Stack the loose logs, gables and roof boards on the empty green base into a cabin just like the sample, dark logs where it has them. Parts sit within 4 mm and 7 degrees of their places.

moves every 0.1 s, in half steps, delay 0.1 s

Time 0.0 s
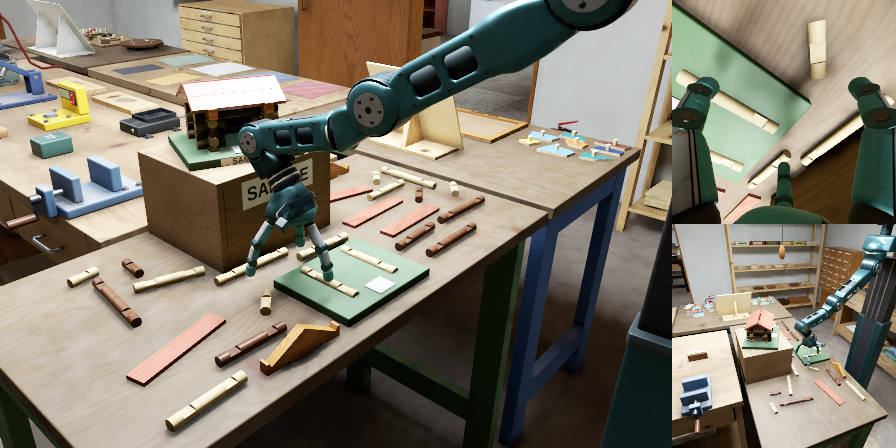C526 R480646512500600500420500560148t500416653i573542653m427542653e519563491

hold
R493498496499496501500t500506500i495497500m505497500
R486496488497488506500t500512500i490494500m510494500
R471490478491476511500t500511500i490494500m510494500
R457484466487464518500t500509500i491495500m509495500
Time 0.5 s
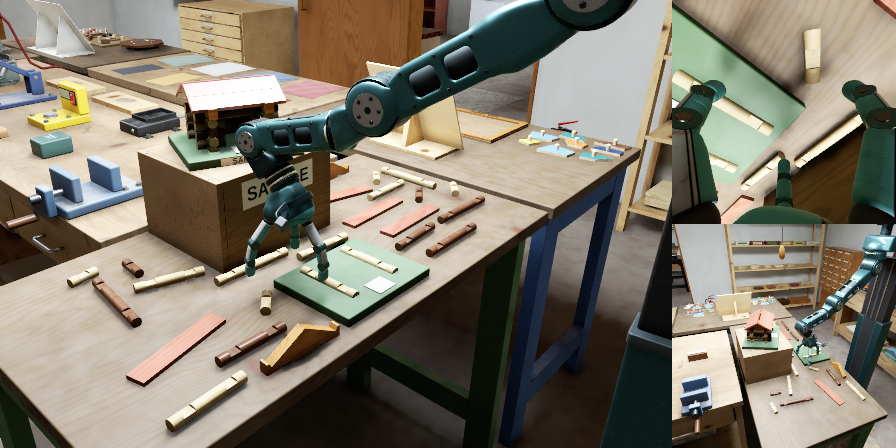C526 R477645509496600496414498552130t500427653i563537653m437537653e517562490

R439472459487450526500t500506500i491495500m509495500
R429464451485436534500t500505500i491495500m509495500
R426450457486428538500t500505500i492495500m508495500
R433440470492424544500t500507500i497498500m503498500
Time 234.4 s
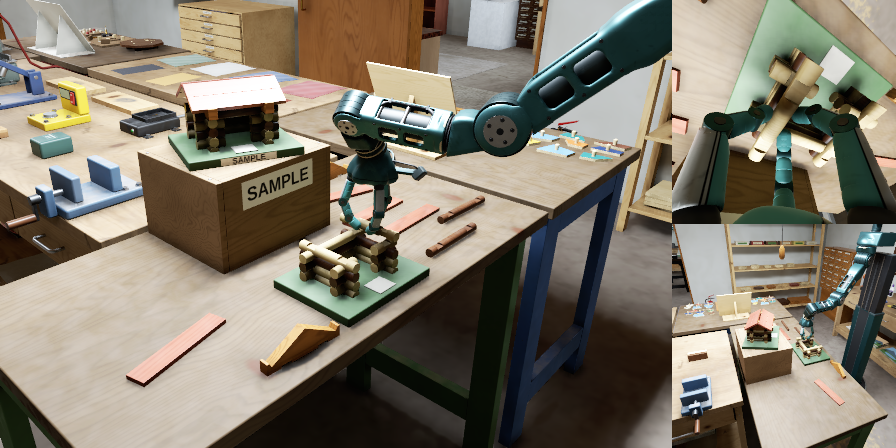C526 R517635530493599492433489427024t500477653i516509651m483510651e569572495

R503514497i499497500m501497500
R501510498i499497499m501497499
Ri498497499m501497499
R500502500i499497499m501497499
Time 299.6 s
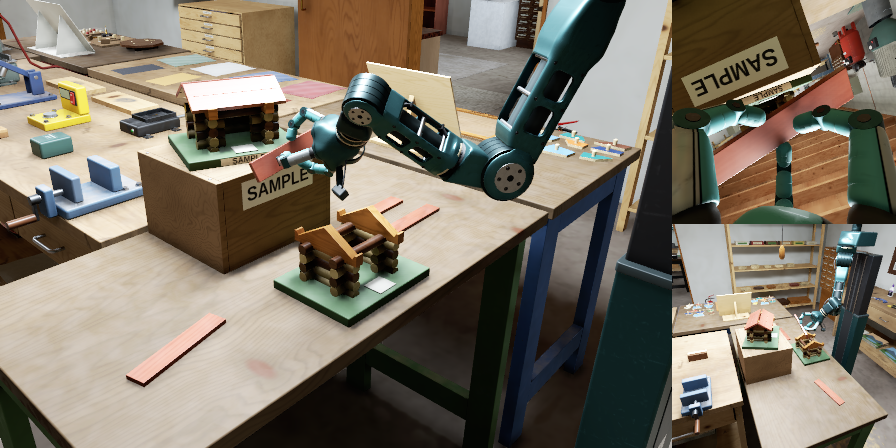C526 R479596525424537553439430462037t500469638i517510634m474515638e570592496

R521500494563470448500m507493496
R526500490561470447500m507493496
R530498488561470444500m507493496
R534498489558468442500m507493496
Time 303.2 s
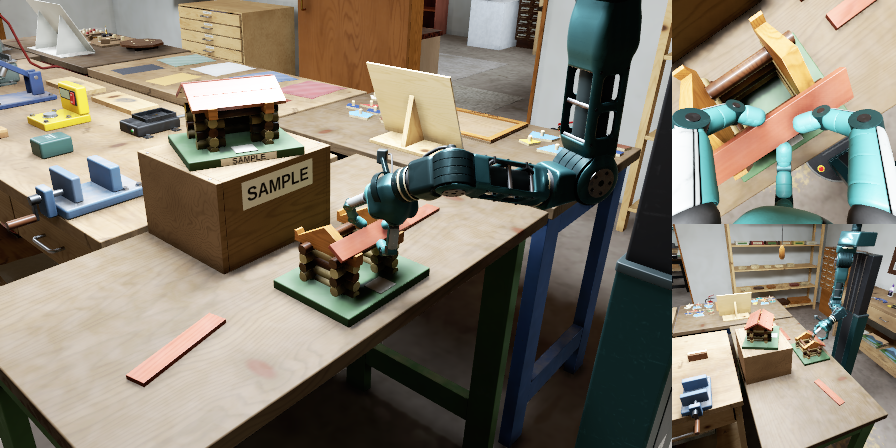C526 R521631514482585550593532479037t500469638i517510634m474515638e609597503

Rm507493496
Rm507493496
Rm506493496
Rt500503499m503497498
R501498498t500500501m500500501
R501496498t500499502i501501500m499501500
R501496498t500499502i502501500m498501500
R500496497t500497503i503502500m498501499
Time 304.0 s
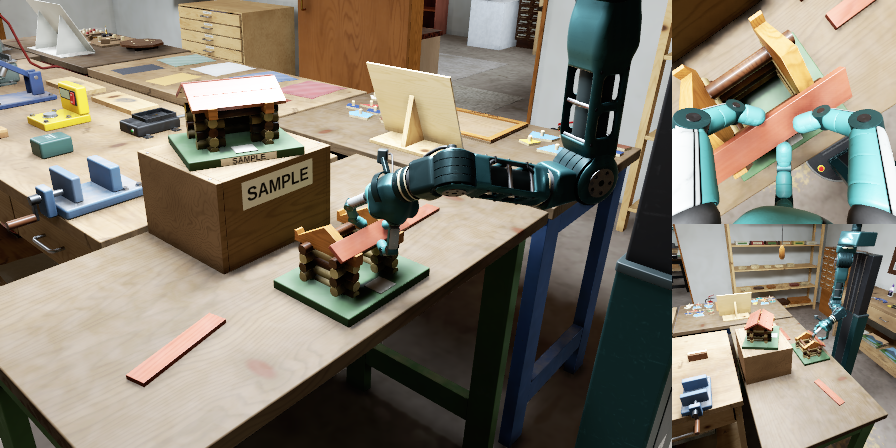C526 R521631513482585550593532479038t500469639i517510634m474515638e609597503

R500496497t500495505i505503500m495503502
R503494497t500496503i510506505m496502503
R504490495t500500499i510506506
R504484495t500501497
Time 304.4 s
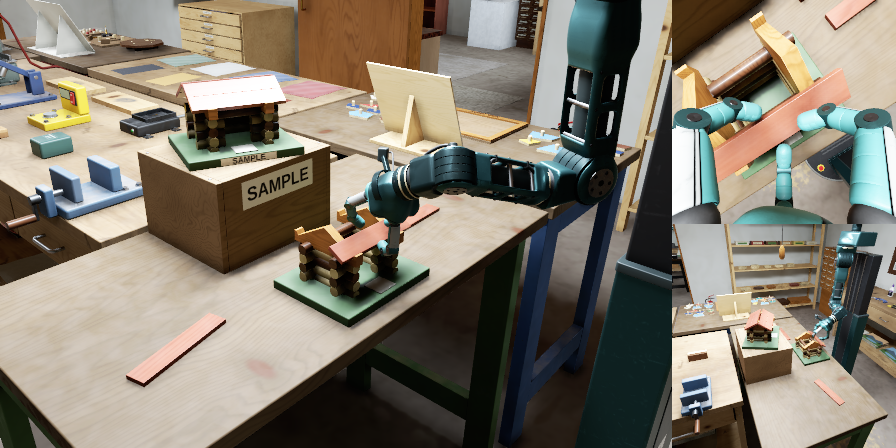C526 R521630513482585550592532479048t500464643i523513635m470517640e609597503

R501476498
R500464510496502502500
R498450527492508504500m501499499
R496450549485514506500t500498502i502501503m499501502
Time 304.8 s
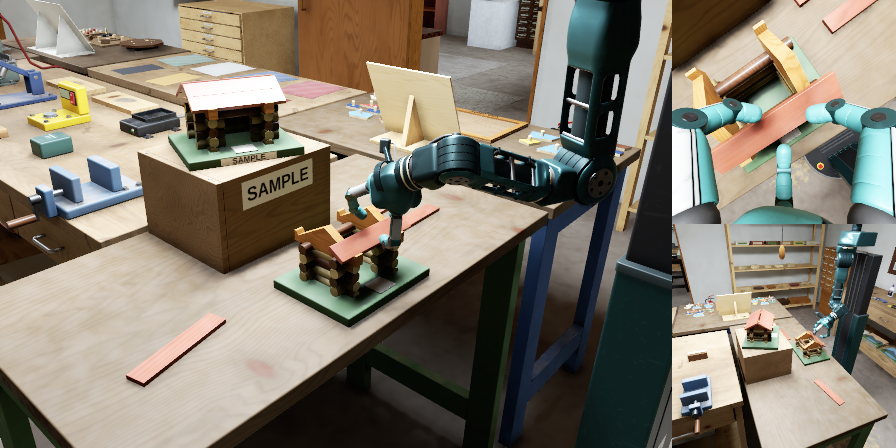C526 R521625513482585549592532478054t500465641i530517640m469518641e608597503

R496460569478520508500
R495472581474522510500
R493480587474524510500t500499501
R492486592474528510500
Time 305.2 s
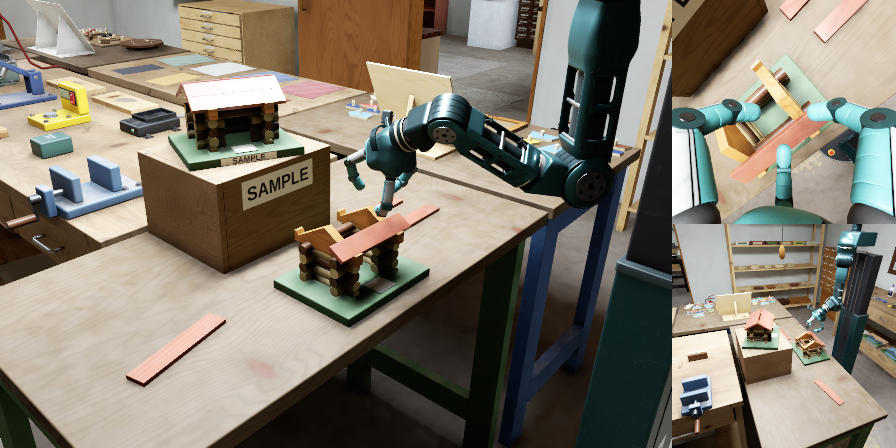C526 R520616526483591537586532461057t500463642i532518643m468519643e605597500

R494490596472530508500
R492496605468532507500
R492500615467534506500
R491508625463538504500
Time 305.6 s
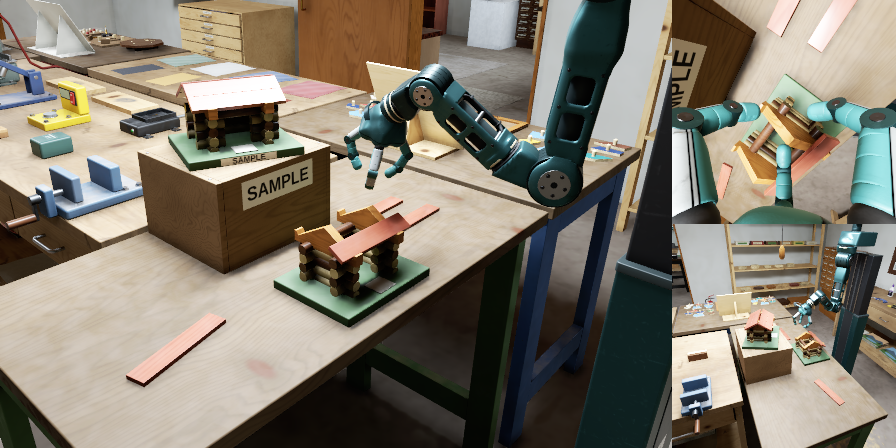C526 R519614547483597519573526437058t500463643i532518643m468519643e594597503

R492520630462540502500
R494536621464538499500
R494552606468534497500
R494570586474528497500
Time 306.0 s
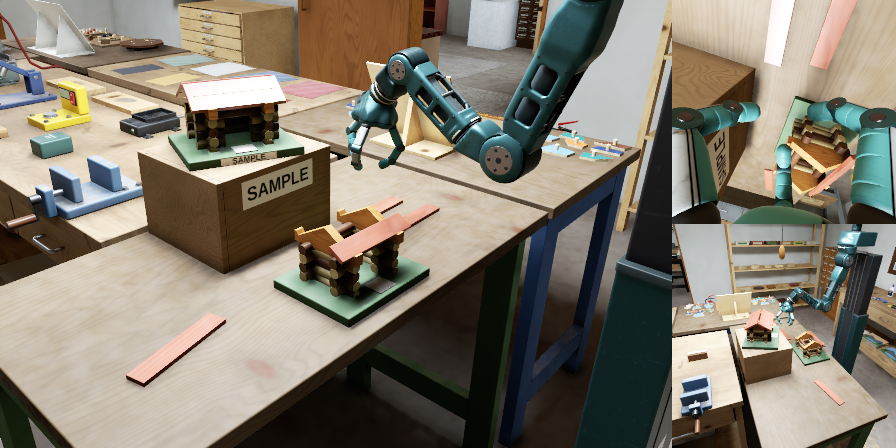C526 R517619573484599496552505415058t500463643i532518643m468519643e579592520

R495586566483522496500
R497592544490516497500
R498588524496510499500
R497570510498504499500
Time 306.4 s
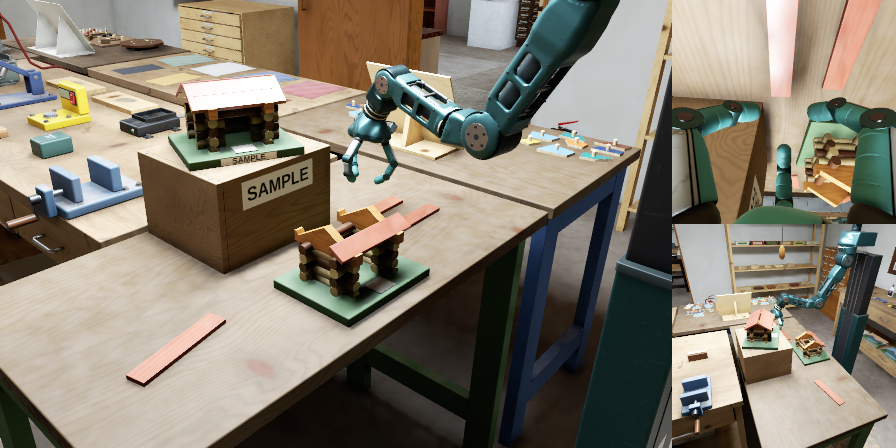C526 R516635588484597482536489407058t500463643i532518643m468519643e574587532

R499550502
R498528499
R500512497502500501500
hold
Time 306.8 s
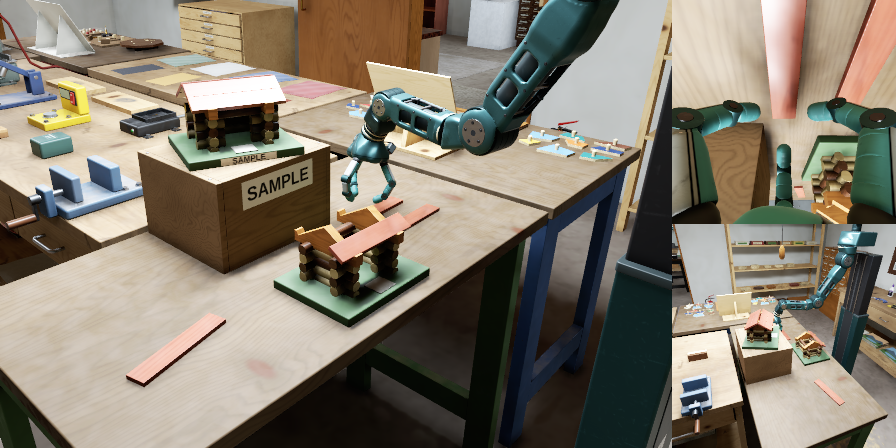C526 R516647590485597481534487407058t500463643i532518643m468519643e573586533

hold
R503502503
R513510513
R523518526
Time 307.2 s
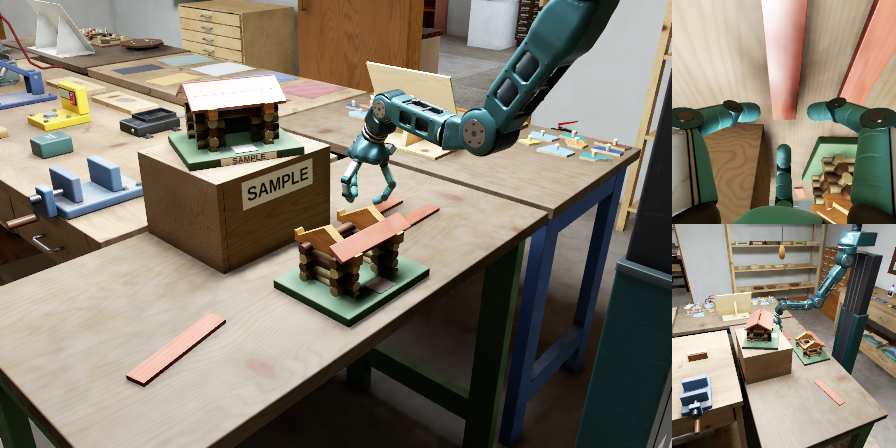C526 R516647590484597481534488407058t500463643i532518643m468519643e573586534

R526522529
R523522526500502500500
R516522518
R511522512
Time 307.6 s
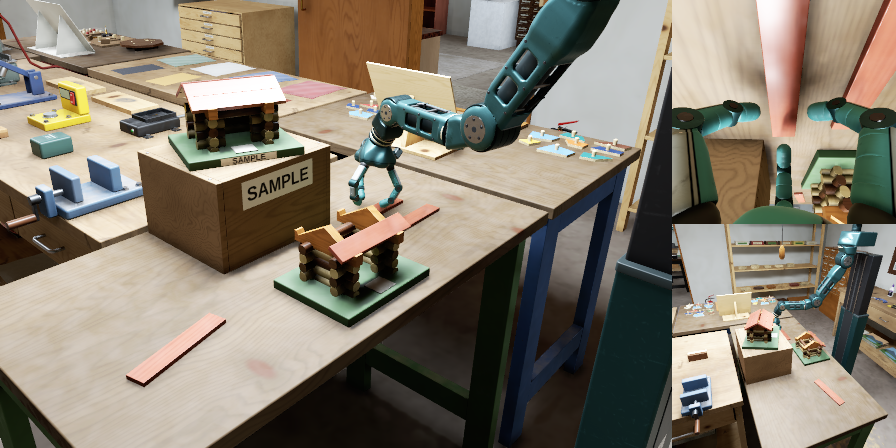C526 R521652595484597481534487407058t500463643i532518643m468519643e574585536

R506524505
R502526501
R500522500
R500514500t500502498i498499496m503498496
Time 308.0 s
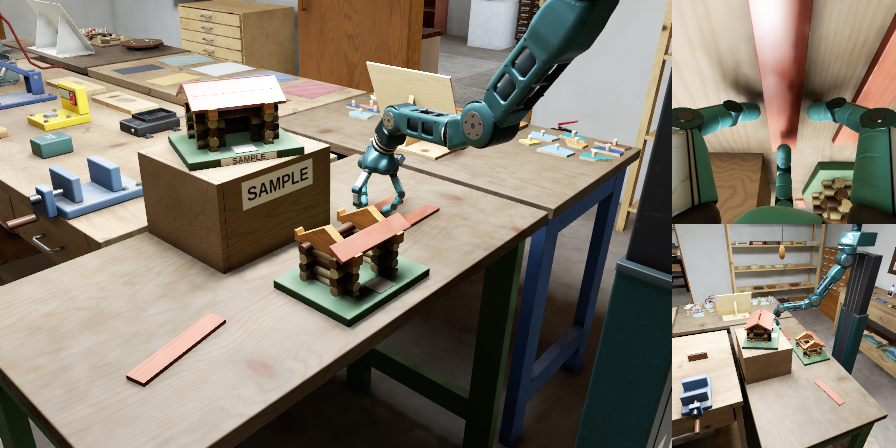C526 R522657597484597481534487407058t500463643i532518643m468519643e574584538

R498510499t500509494i493496494m508496494
R500510497t500512494i490494494m511494494
R498508499t500509496i491495497m509495497
R498504499t500500501i502501500m498501500
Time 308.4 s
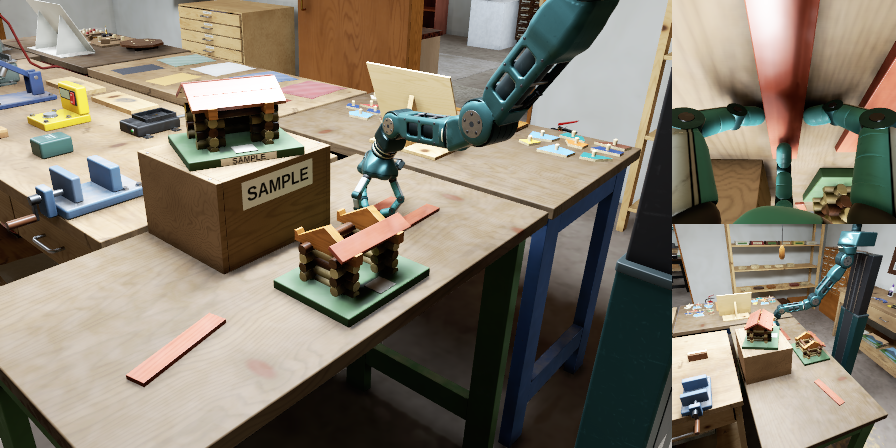C526 R522660597484597481534487407043t500470638i526515638m474515637e574583539

R498504499t500496503i499499499m498501500
Ri497499499
Rt500498501i494497496m503498497
Rt500506496i491495497m508496497
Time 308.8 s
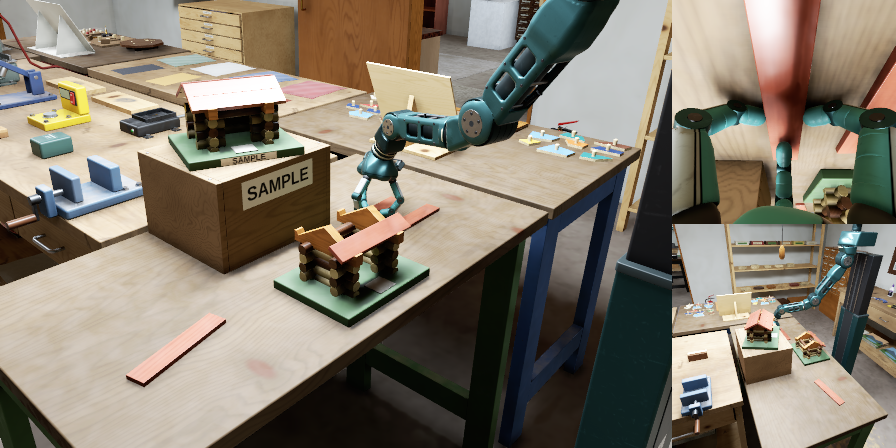C526 R522660597484597482534488407043t500470639i527515637m475514637e573583539

R500504500500500500500t500506495
hold
hold
Rt500506497
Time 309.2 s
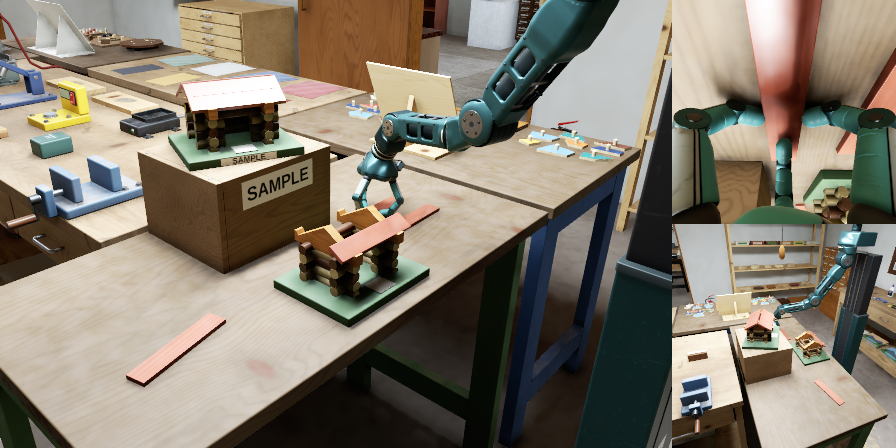C526 R522660597484597482533488407037t500469638i526515637m482510634e573583539

R500500500
R500492500
R500480500
R500460500
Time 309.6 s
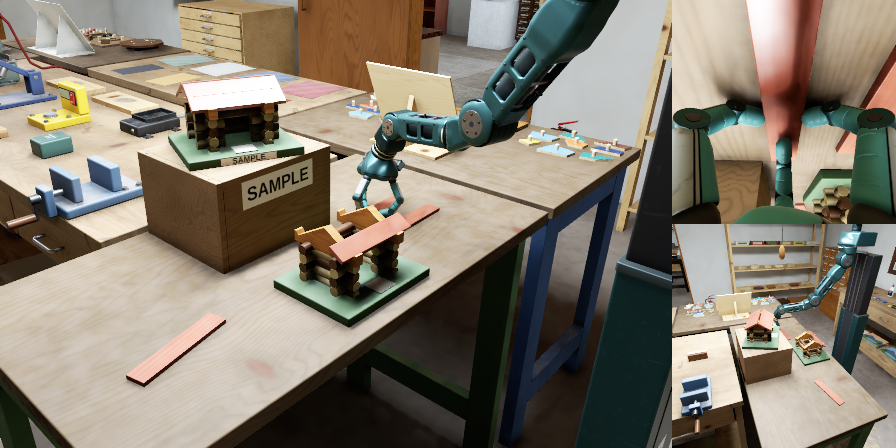C526 R522660596484597482534488407037t500469638i526515638m483510634e574584538

R501442496
R499416486498500499500
R497398472495500496500
R494394451494500492500
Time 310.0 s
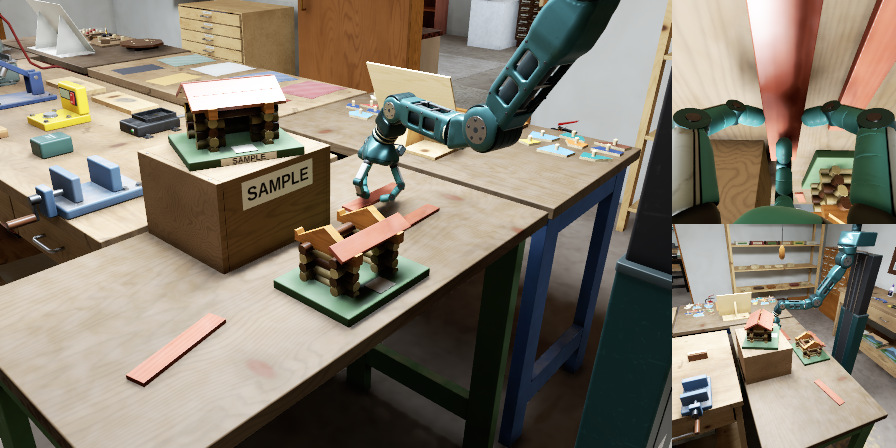C526 R522644594484597481533487407037t500469638i526515638m483510634e575586534

R491402428489500488500
R488420407486500486500
R482440392483502483500
R472464382481502482500
